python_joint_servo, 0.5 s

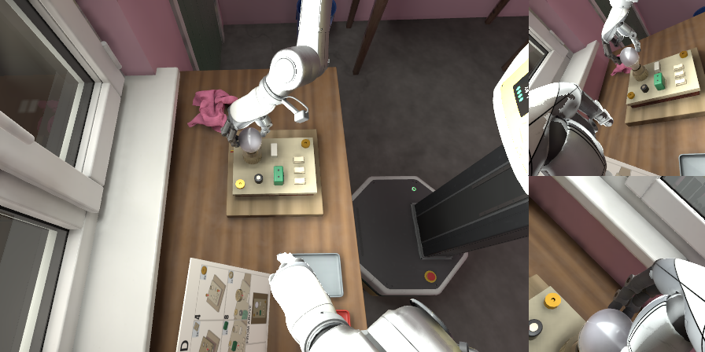R joints 99 45 -129 114 25 -43 119, 634 -96 175, 0 -1 -100, 97 22 0, 54, tips 13 15 134, 26 85 136, 7 85 136, -11 47 60. L joints 118 82 -135 130 104 -16 -10, 532 269 288, 0 0 -100, -50 86 0, 74, tips 9 10 133, 16 -112 134, 6 -47 80, -11 -43 71. Torso joints 799. Base. Camera 578 290 871, 2 -37 -93, -100 0 -3
right.servo_j([1.719, 0.790, -2.249, 1.996, 0.434, -0.742, 2.069])
right.gripper.move(0.054)
right.move_thumb(0.013, 0.015, 0.134)
right.move_index(0.026, 0.085, 0.136)
right.move_middle(0.007, 0.085, 0.136)
right.move_ring(-0.011, 0.047, 0.060)
left.servo_j([2.052, 1.428, -2.363, 2.266, 1.811, -0.274, -0.175])
left.gripper.move(0.074)
left.move_thumb(0.009, 0.010, 0.133)
left.move_index(0.016, -0.112, 0.134)
left.move_middle(0.006, -0.047, 0.080)
left.move_ring(-0.011, -0.043, 0.071)
torso.move(0.799)
base.move(0.000, 0.000, 0.000)

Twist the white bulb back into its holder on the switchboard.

right.servo_j([1.863, 0.908, -2.182, 2.107, 0.645, -0.723, 1.858])
right.gripper.move(0.065)
right.move_thumb(0.012, 0.009, 0.134)
right.move_index(0.026, 0.093, 0.135)
right.move_middle(0.007, 0.092, 0.136)
right.move_ring(-0.011, 0.045, 0.065)
left.servo_j([2.049, 1.424, -2.366, 2.265, 1.806, -0.268, -0.173])
left.move_ring(-0.011, -0.044, 0.071)
torso.move(0.801)
